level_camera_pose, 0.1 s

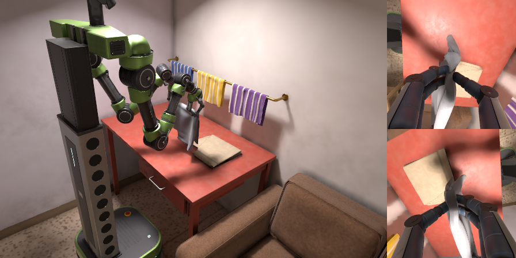R 38 654 1408, 7 100 6, -89 9 -45, 5, tips 0 -9 142, 12 12 145, -12 13 145. L -88 654 1562, 8 99 6, 67 -10 74, 4, tips 0 9 142, 12 -12 145, -12 -13 145. Base. Camera 1747, 2 47 88, 100 -4 0
R509663602507600506411509455005t500500500i500500500m500500500 L478664640508599506567490574004t500500500i500500500m500500500 B500500500

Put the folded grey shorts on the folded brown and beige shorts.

R509663602507600506411510455000t500514493i500485494m500484493 L478663640508599506567490573000t500486493i500515494m500515494 B505450500
